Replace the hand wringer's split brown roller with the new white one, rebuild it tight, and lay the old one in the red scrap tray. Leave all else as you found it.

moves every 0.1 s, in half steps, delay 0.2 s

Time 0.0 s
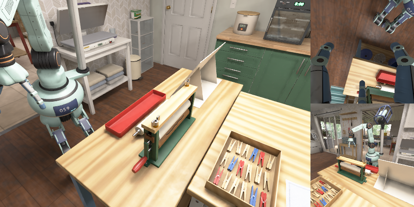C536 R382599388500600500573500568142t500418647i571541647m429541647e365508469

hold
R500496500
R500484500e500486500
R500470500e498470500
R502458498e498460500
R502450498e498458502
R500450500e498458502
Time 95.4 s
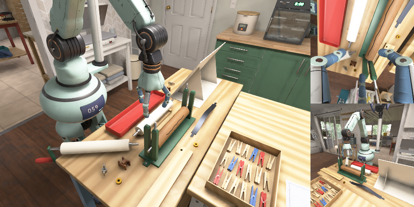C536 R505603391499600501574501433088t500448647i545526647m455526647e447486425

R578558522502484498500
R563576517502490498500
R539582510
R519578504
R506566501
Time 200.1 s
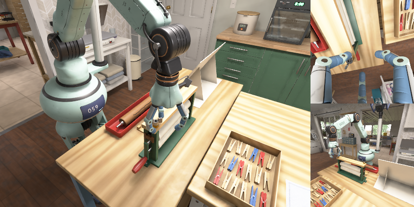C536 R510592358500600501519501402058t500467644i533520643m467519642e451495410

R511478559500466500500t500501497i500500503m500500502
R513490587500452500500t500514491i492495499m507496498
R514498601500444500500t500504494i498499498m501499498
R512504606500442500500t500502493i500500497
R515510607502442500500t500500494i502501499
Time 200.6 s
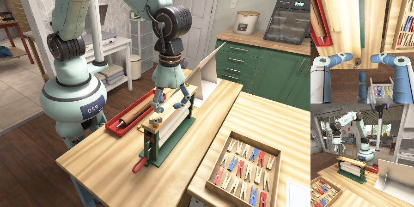C536 R513587375500600500551500414040t500469639i523513634m477513633e448489420

R515514607502440502500t500503495m499501500
R514516605502442502500t500503498
R515516607502442500500i495497497m505497498
R514518605502444500500t500507498i488493493m512493494
R515520607502444500500t500501500i501501501m499500501
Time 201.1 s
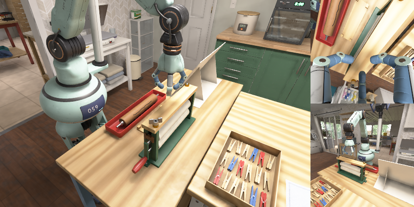C536 R517591404499600500589501454040t500470633i524514632m476514632e447484432

R514522605502446500500i505503503
R514522605502446500500
R516524603502446500500m497502501
R514526603500446500500
R514526603502448500500
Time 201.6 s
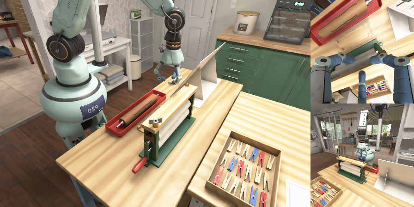C536 R521597433499600500600501505040t500472633i524514633m476514633e450484441

R514528605502448500500
R514530603502450500500
R514532601502452500500
R514534601502452500500
R514536601502452500500
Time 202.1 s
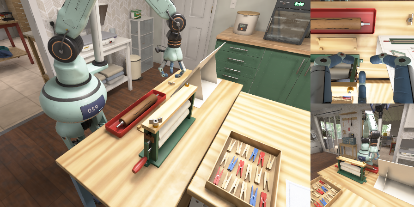C536 R525606465499600500583501555041t500471633i525514633m475514633e457488452

R515536601502454500500
R515540599502456500500
R513542598502460500500
R512546596500462500500
R512550596500466500500
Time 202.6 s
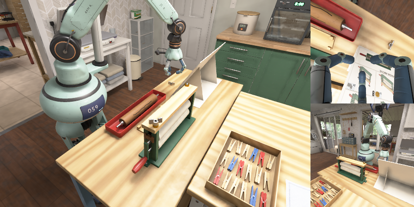C536 R528616489499600500557501582041t500471633i525514633m475514633e466497466

R512558594502472500500
R513564587502478500500
R510566574502486498500
R508568558502494498500
R506560536
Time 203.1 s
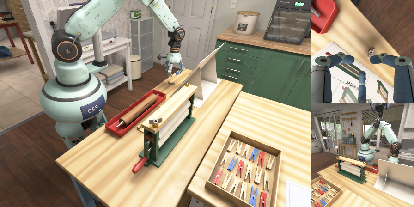C536 R531632513499600499535501594041t500471633i525514633m475514633e475512481

R504548518
R501528506
hold
hold
hold
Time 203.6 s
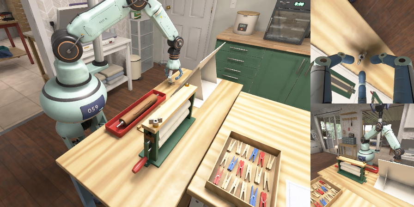C536 R532643519499600499534501594041t500471633i525514633m475514633e479520486

hold
R500518498
R498534498502502500500
R500536500
R500530500500500500500t500507500i496497500m504497500
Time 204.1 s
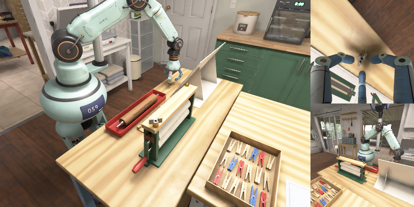C536 R532646519499600500535500594041t500471633i525514633m475514633e480522486

R500524500
R500518500i495497500m505498500
Rt500503500i495498500m505498500
Rt500502500i495498500m505498500
R500500500t500503500i495498500m504497500
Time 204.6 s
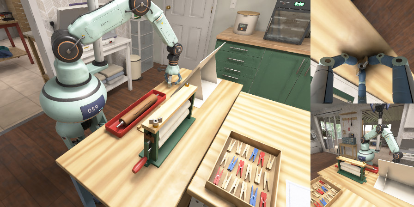C536 R532652519499600500535500594028t500479633i519511633m480512633e481526487

Rt500503500i496497500m504497500
Rt500504500i496497500m504497500
Rt500504500i495497500m505497500
Rt500499500i495497500m500500499
Rt500500499i499499499m501499499
